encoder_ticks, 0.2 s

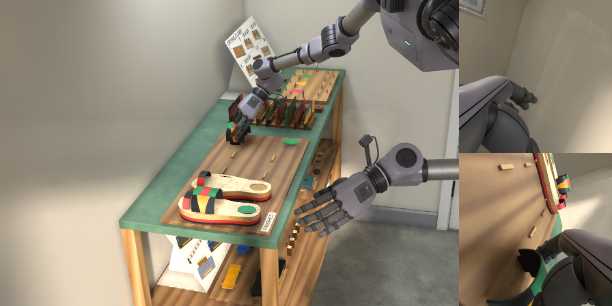R joints 9 45 45 105 -54 -139, 430 -602 57, 53 -24 -81, 41 91 1, 96, tips 15 -10 124, 26 103 125, 5 104 125, -11 40 66, -27 38 60. L joints -36 16 127 -34 -29 113, 390 324 296, 76 -38 -53, -52 -84 -14, 96, tips 15 12 123, 26 -105 124, 5 -106 125, -16 -106 122, -40 -102 103. Torso joints 679. Base. Camera 658 1403 1010, -8 -88 -46, -99 12 -6
2154,2562,2560,3238,1433,461,96,15,-10,124,26,103,125,5,104,125,-11,40,66,-27,38,60,1637,2227,3494,1665,1717,3333,96,15,12,123,26,-105,124,5,-106,125,-16,-106,122,-40,-102,103,679,0,0,2048

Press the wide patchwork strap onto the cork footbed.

2207,2544,2476,3223,1413,412,96,15,-10,124,26,103,125,5,103,125,-11,40,66,-27,38,59,1636,2228,3494,1665,1718,3334,96,15,12,123,26,-105,124,5,-106,125,-16,-106,122,-40,-102,103,679,0,0,2048
